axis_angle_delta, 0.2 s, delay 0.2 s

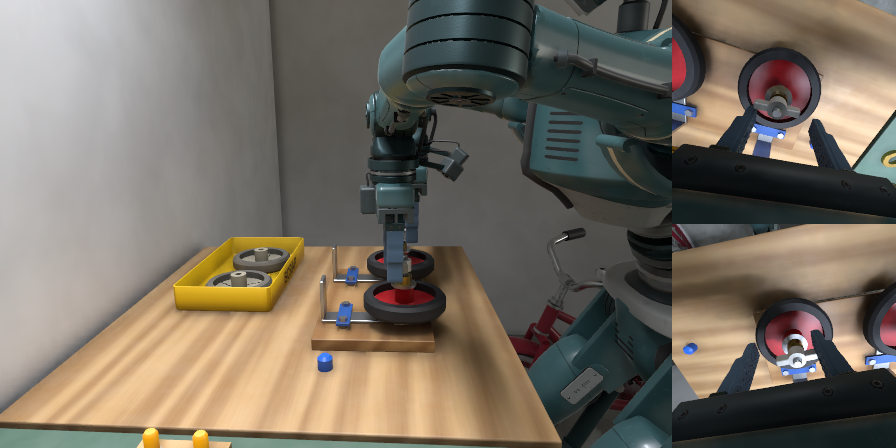R 329 -102 908, 0 -1 -100, -6 100 -1, 66. L 361 93 910, 1 0 -100, -6 100 0, 66. Base. Camera 369 771 1137, 10 -97 -24, -99 -10 -3

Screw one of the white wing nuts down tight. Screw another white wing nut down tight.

right position: 4.6 -1.7 0.0; rotation: 0.06 0.06 1.00 2.4
left position: -4.6 1.6 0.0; rotation: 0.01 0.03 1.00 2.4
base: 0.0 0.0 0.0
